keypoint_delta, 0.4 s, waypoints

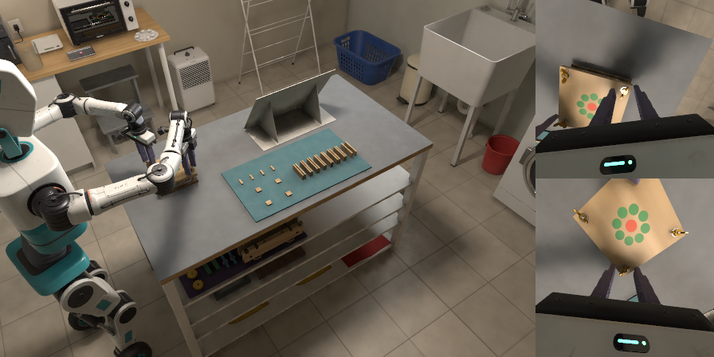R -368 1191 1237, 0 100 0, 27 0 96, 42. L -554 1192 1287, 0 100 0, -81 0 59, 42. Base. Camera 2132, -3 72 70, 100 4 0

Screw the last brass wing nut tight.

R500500501554500508446500488 L500500500490499447509499554
